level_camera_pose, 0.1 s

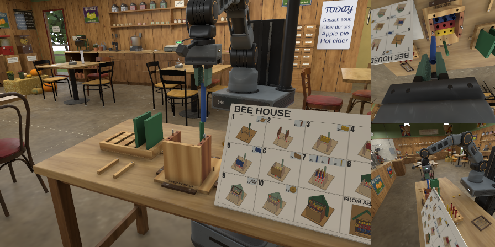R 48 133 757, 0 100 0, -91 0 42, 15. Base. Camera 468, -1 33 94, 100 3 0
R512533439500600500409500542015 B500500500

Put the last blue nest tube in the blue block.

R506544436500600500409500542013
